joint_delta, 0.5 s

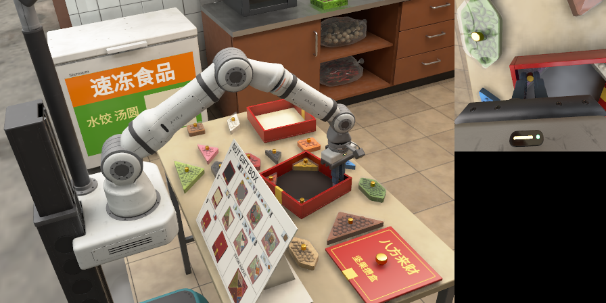R joints 9 52 78 0 50 66, 701 -102 50, 1 0 -100, -97 -26 -1, 12. Torso joints 494. Base. Camera 42 -1162 983, 23 81 -55, 94 -33 -9

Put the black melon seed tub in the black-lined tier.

R498475507500517501515 B500500500
